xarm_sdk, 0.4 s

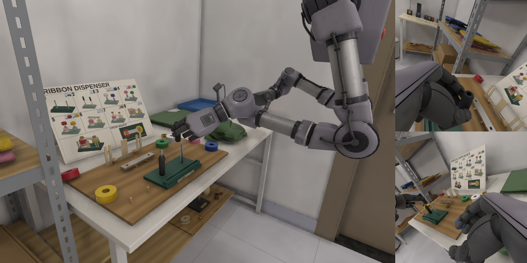R 271 -42 175, -30 81 -50, 94 34 0, 29, tips 15 25 125, 22 69 126, 5 69 125, -13 70 122, -33 70 109. L 387 374 170, 80 -5 -59, -6 -100 0, 15, tips 15 -33 125, 22 -63 126, 5 -61 125, -12 -42 58, -28 -39 52. Base. Camera -67 932 437, 52 -77 -35, -82 -57 3
right.set_servo_cartesian([270.7, -42.1, 174.5, 179.8, -60.1, 110.2])
right.set_gripper_position(260)
right.move_thumb(14.9, 24.8, 124.7)
right.move_index(22.4, 69.1, 125.5)
right.move_middle(5.0, 69.2, 125.1)
right.move_ring(-12.8, 70.0, 121.8)
right.move_little(-32.9, 70.2, 109.3)
left.set_servo_cartesian([386.6, 374.0, 170.0, 179.9, -53.7, -3.2])
left.set_gripper_position(130)
left.move_thumb(14.8, -32.6, 124.7)
left.move_index(21.9, -63.1, 125.6)
left.move_middle(5.0, -61.4, 125.4)
left.move_ring(-11.6, -41.8, 57.6)
left.move_little(-27.6, -39.5, 52.2)
base.move(0.0, 0.0, 0.0)

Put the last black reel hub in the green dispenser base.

right.set_servo_cartesian([270.5, -42.1, 174.5, 179.8, -60.1, 110.2])
right.move_thumb(14.8, 24.7, 125.1)
right.move_index(22.2, 69.3, 125.5)
right.move_middle(5.0, 68.4, 124.8)
right.move_ring(-13.2, 70.1, 121.8)
right.move_little(-33.1, 70.7, 109.2)
left.set_servo_cartesian([395.4, 341.0, 168.5, 179.6, -54.1, -9.8])
left.set_gripper_position(0)
left.move_thumb(15.7, -41.1, 122.6)
left.move_index(21.9, -59.3, 124.6)
left.move_middle(5.0, -56.8, 123.6)
left.move_ring(-11.5, -41.9, 57.6)
left.move_little(-27.3, -39.2, 52.5)
base.move(0.2, 0.3, 0.0)
